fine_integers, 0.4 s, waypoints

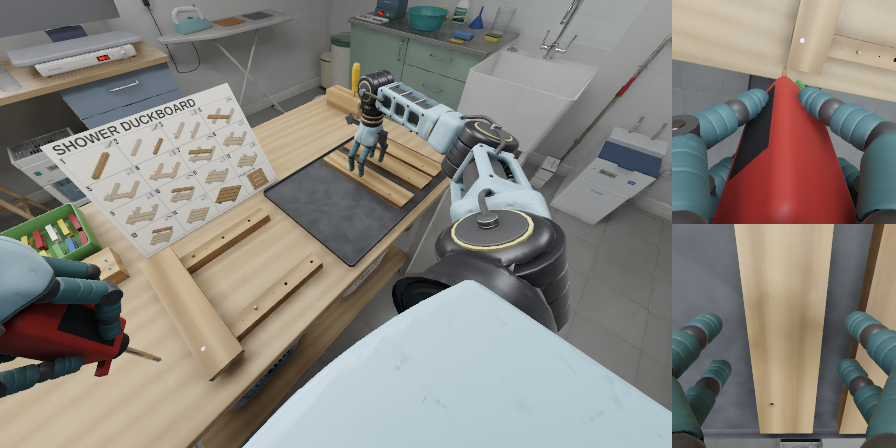R 474 -569 74, 0 0 -100, 0 -100 0, 78, tips 19 -47 131, 19 47 131, -19 47 131, -19 -47 131. L 330 75 299, 0 0 -100, 20 -98 0, 16, tips 21 16 129, 19 -17 130, -19 -16 129, -19 18 130. Base. Head -46 52. Camera 106 -56 554, 43 -44 -78, -71 -70 0
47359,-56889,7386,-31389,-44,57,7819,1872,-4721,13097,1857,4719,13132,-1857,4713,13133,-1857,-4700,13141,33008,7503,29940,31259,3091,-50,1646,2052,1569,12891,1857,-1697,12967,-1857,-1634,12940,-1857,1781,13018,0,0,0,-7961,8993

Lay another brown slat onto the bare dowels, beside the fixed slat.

47373,-56895,2628,-31375,-38,69,7861,1872,-4737,13096,1857,4670,13092,-1857,4742,13131,-1857,-4679,13141,33012,7499,30029,31251,3090,-45,163,1809,-1459,11078,1857,2702,9849,-1857,2858,8847,-1857,-2624,9918,-2,7,1,-7959,8993
